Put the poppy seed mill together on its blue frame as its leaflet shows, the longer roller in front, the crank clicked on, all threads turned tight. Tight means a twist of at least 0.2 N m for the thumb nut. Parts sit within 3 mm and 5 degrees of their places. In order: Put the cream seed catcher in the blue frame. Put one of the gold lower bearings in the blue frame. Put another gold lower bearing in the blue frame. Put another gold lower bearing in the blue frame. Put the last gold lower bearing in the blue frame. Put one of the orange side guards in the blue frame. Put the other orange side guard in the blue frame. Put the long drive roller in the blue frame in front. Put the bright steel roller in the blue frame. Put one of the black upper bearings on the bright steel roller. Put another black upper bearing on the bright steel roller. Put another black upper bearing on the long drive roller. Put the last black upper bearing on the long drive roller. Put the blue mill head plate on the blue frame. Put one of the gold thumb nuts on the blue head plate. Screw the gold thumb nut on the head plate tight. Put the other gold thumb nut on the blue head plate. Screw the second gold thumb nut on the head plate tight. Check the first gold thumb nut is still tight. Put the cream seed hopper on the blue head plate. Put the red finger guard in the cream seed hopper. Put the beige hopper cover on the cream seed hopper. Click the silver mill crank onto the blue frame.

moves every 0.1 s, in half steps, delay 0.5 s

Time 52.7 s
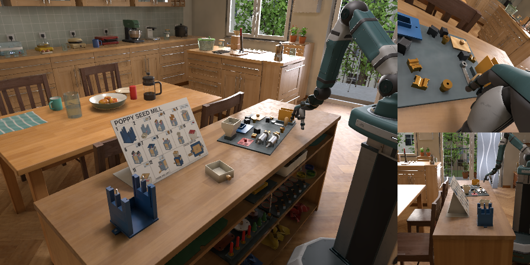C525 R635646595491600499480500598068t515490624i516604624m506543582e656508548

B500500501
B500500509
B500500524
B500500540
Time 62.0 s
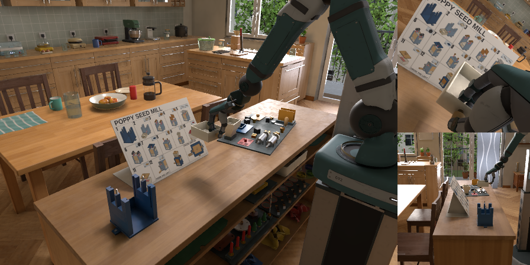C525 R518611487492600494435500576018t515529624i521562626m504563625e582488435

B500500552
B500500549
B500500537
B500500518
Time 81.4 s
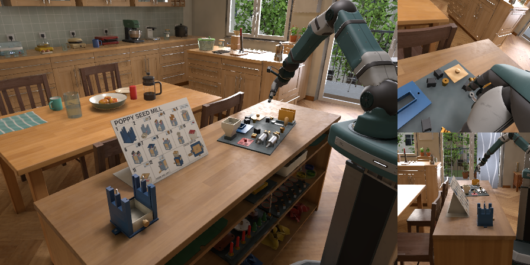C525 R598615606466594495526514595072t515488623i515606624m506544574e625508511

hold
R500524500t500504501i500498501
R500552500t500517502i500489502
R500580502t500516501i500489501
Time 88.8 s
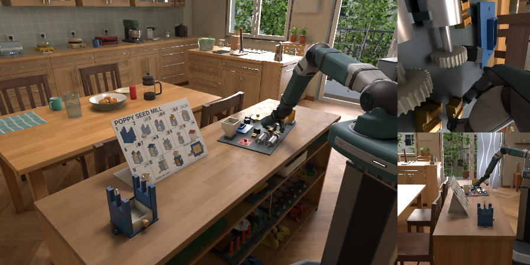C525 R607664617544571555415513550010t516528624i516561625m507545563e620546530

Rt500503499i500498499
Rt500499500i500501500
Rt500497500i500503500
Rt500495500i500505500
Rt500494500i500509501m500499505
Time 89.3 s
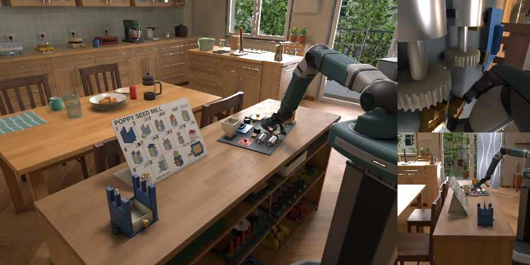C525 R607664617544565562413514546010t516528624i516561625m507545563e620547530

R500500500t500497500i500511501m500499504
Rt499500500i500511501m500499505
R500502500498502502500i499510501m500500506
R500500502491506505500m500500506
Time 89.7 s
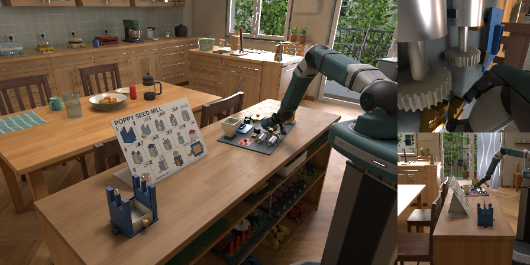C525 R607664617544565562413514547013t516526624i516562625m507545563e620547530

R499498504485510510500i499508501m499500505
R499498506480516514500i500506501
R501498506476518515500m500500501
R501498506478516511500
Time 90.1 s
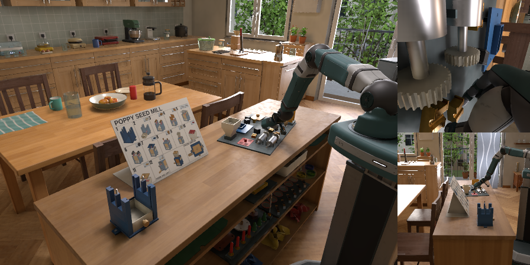C525 R607664617544565562413514547020t516522624i516569625m507544567e620547530

R499500506485514508500i500503500
R499502504491508505500i500502500
R502502502i500502500
Ri500501501
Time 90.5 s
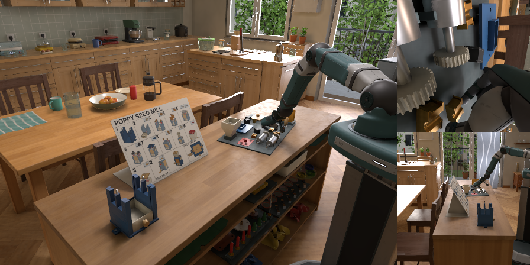C525 R607664617543574552416513552021t515522624i515573625m506543574e621545530

hold
R502502500500502500500
R504502503495508505500i501500500
R504502503489512509500
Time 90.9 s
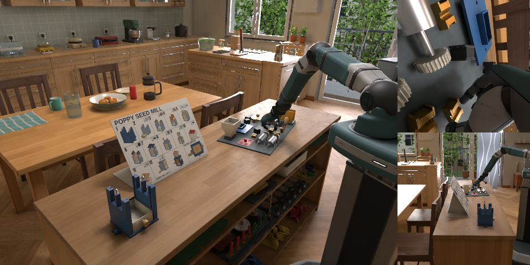C525 R607663617542582539420514558021t515522624i515573625m506543574e621545530

R504502503487514508500i500499500
R506504503489512507500
R506504503494508503500i500498500
hold
Ri500497499
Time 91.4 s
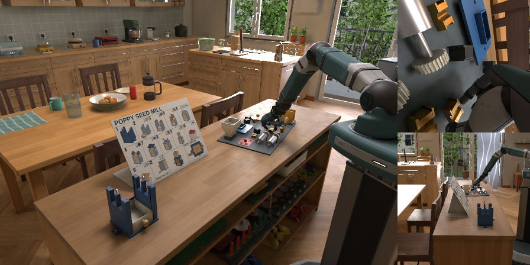C525 R607663617542583536421513560021t515522624i515573626m506543574e621545530

hold
Rt500505500i500493500
Ri500495500
Rt500505500i500495500
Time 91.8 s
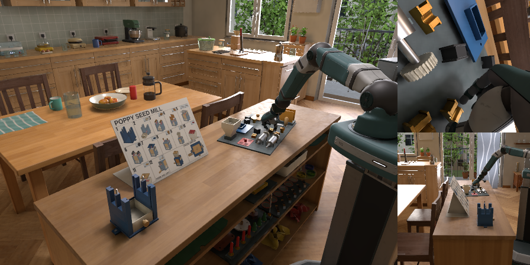C525 R607663617540588527426514566021t515522624i515573626m506543574e621545530

Rt500504500i500493500
R502502498500500500500t500499500i501493500
Ri501493500
Ri501492499
Rt501505499i501494498
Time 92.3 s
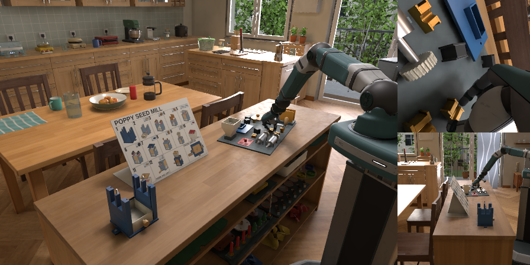C525 R607663618540588526426514566016t515526624i515570626m507543574e622546530

Rt501509498i501492497m500500498
Rt501511498i501492497m500500497
R500496500t501506499i501495499m500500497
R500474500t500505499i500496499m500500497
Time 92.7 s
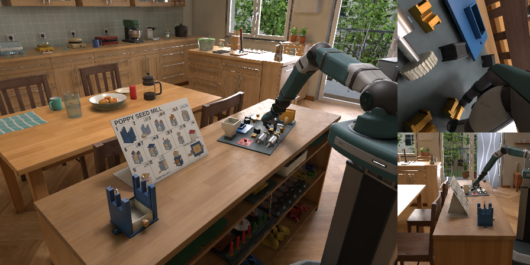C525 R607663617540588527426514566013t515526624i515565626m507543574e622545530

R500444500i501496499m500500497
R500412500t500504499m500500497
R500388500t500505499i501495499m500500497
R498374498t500506499i501494498
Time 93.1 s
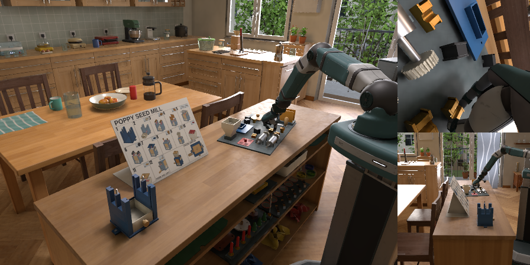C525 R608663617540588526426514566010t515528624i515562625m507544572e622546530

R493372489t500507499i501493498m500501498
R477384463498494500500t500508498i501492497m500500497
R456404432498490500500t501509498i501491498m500500497
R441434410500486500500t501510497i501490497m500501498
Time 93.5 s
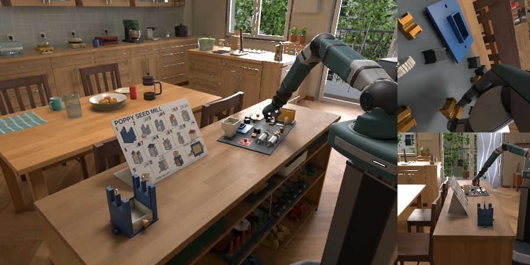C525 R607649617540588527426514566010t515528624i516562625m507544568e622536527

R431462396500482500500
R426484389498480500500t501510498i502489497m500501499
R424496385498480500500
R422500385498478500500
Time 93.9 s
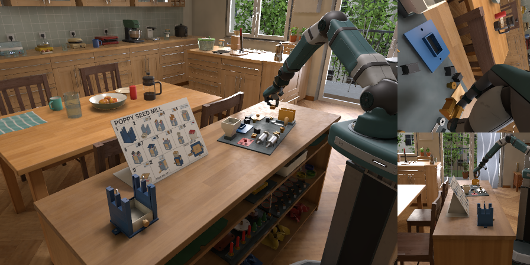C525 R603623612539588528424514564010t515528624i516562625m507544565e623517517

R422500385498476500500
R422502385498476500500
R422502385498474500500
R421500383498472500500
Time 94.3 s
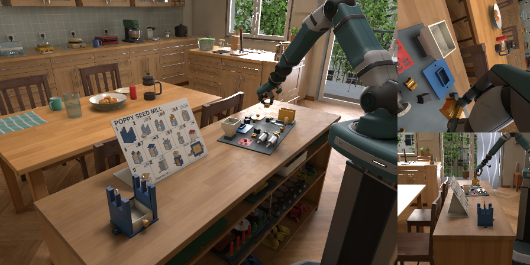C525 R589616589535587533416514553010t515529624i516562625m507545563e619502503

R419500382498472500500
R421502383500472502500
R421502383500470502500
R421500381498468500500
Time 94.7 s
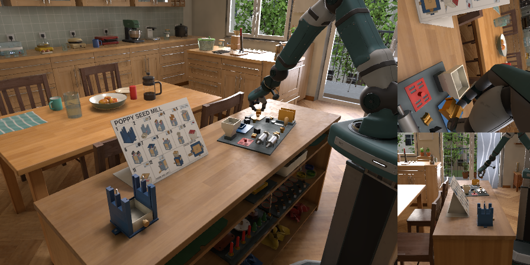C525 R572616565529588539408514537010t515529624i516562626m507545563e614495492

R421500381498468500500
R421500381498468500500
R419500380500466500500
R421502379500466502500
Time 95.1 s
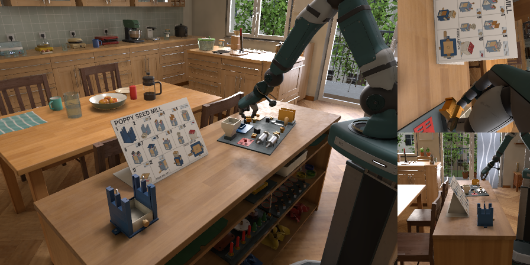C525 R556616541520588544402514517010t515529624i516562626m507545563e609491481

R421502379498468502500
R421500379498470500500
R421500379498470500500
R421500377500470502500
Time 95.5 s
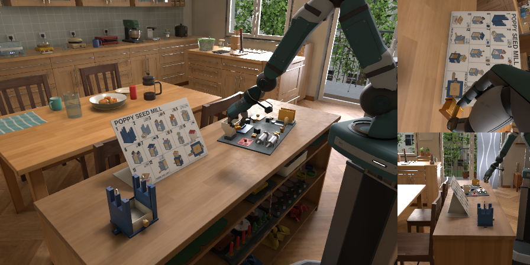C525 R539616517509588547401515493010t515529624i516562626m507545563e604490472

R423500377500470502500
R423502377500472500500
R423502377498474500500
R423500379498474500500
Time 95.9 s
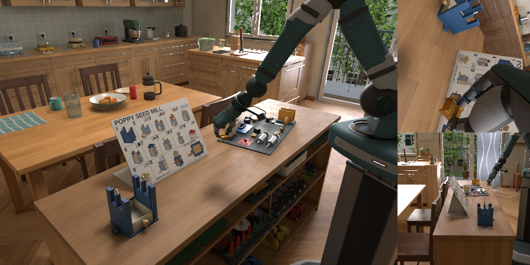C525 R523616492498588548406514470010t515529624i516562626m507545563e598491464

R423500379500476502500
R425500377500478502500
R425500377500478502500
R425500379500480502500
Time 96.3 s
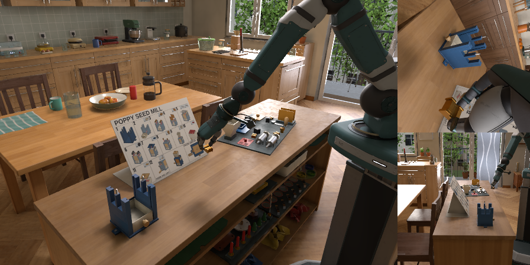C525 R506616468488588547415515450010t515529624i516562626m507545563e591494455

R425500379500482500500
R425500379500482500500
R427502382500484502500t502511497i501490497
R430502388500486502500
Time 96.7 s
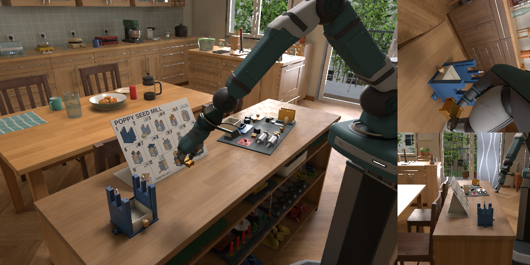C525 R489616443480588544424514436010t515529624i516562626m507545563e582500446

R437500399500486502500
R452500419500490502500
R467500443498494502500
R484500470
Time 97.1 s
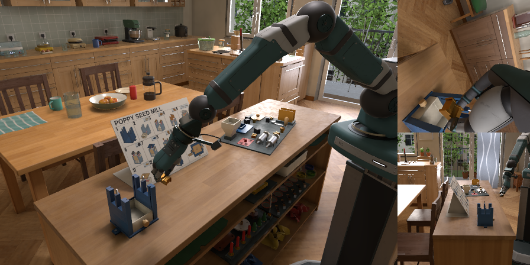C525 R472616418475588540434515426010t515529624i516562626m507545563e573510436

R495500489500498502500
hold
hold
R514510520498506500500
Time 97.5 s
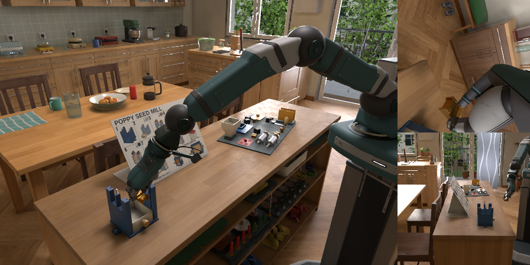C525 R460616400471588538441515421010t516529624i516562626m507545563e566524428

R531520544496512499500
R547530571494516497500
R557538586492520497500
R564544597492524497500
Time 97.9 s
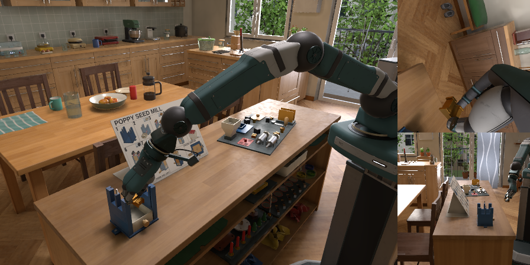C525 R459616397470588538441514420010t516529624i516562626m507545563e565527426

R567546602492526497500t500510497
R567546604490528497500
R567546606490530497500
R567546608492530497500
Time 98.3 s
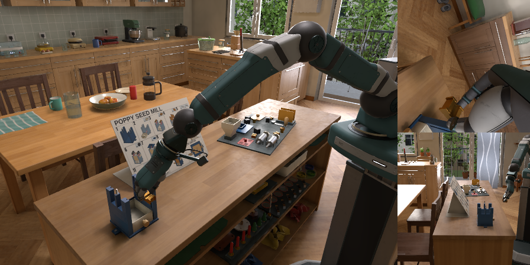C525 R466621409475589537434512426010t516529624i516562626m507545563e567522430

R569548606492530497500
R567552604492530497500
R560560597492530497500
R542576568494520497500
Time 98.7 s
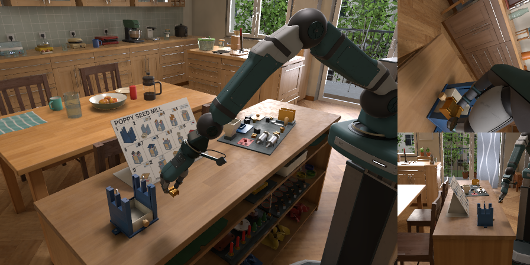C525 R482632430483592535420508440010t516529624i516562626m507545563e570515438

R521586537498510500500
R508574517500504500500
R503552506
R502528502
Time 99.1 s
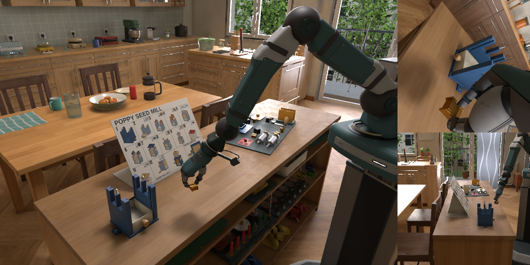C525 R497643452493595532409506460010t516529624i516562626m507545563e570513448

hold
hold
hold
R500504500
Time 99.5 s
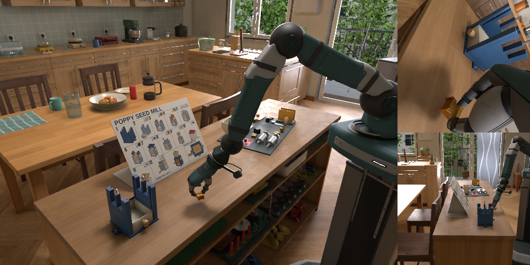C525 R501659459496595530406506467010t516529624i516562626m507545563e564524454

R500512500498502500500
R500514500496504497500
R500512500
R500506500498502500500
hold
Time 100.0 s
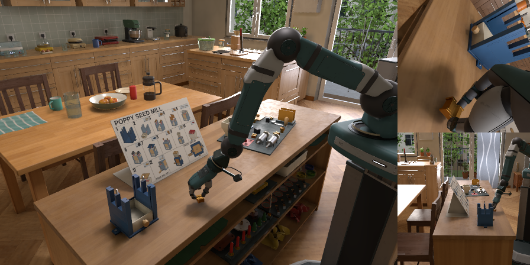C525 R501662459496595530406506467010t516529624i516562626m507545563e562527454

hold
R500500500t500508498i501492497
Rt500503499i500497499
Rt500499500i500501500
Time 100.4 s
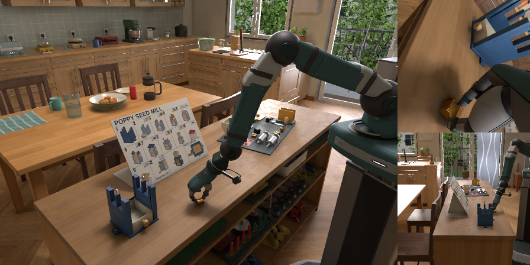C525 R501665459497596529405507469010t516529624i516562626m507545563e561529454

Rt500497500i500503500
Rt500495500i500505500
Rt500489500i500512500m500498503
Rt500493500i500509500m500499506
Rt500497500
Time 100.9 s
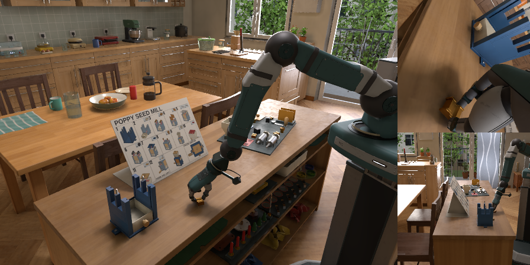C525 R501665459497596529405507469010t516529624i516563625m507545563e561529454

Rm499500506
Rm499500506
R500498500t499500500i499500500
R500488500
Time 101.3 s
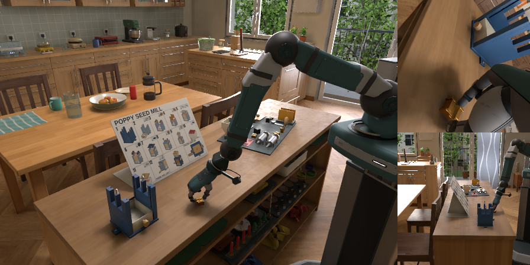C525 R501665459497596529405507469019t516523624i516569626m507545564e561529454

R500474500m500500501
R500462500
R500456500
R500458500
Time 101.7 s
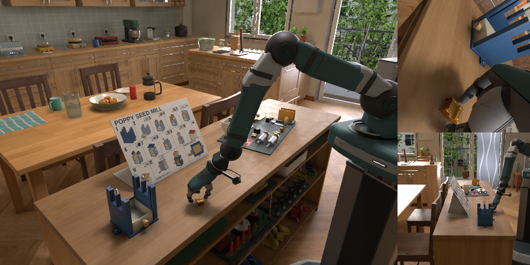C525 R501665459497596529405507469025t516519624i516574626m506544572e561529454

R500466500
R502482500
R500494500
hold
